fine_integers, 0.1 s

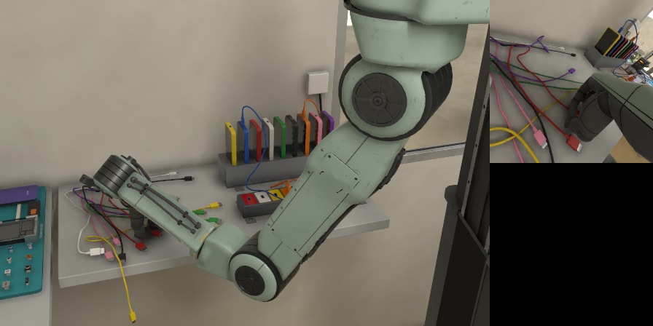R 485 -416 848, 10 -6 -99, -56 -83 -1, 0, tips 23 49 128, 26 62 130, 8 52 77, -13 50 68. Camera 285 672 1612, -2 -88 -47, -100 2 -1
48467,-41562,84815,29677,-9163,1821,0,2267,4861,12819,2552,6162,13016,833,5238,7681,-1314,5027,6833

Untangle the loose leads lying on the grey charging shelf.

48471,-41574,86100,29677,-9164,1815,0,2767,7761,10719,3127,3575,10910,834,5381,7566,-1413,5227,6734
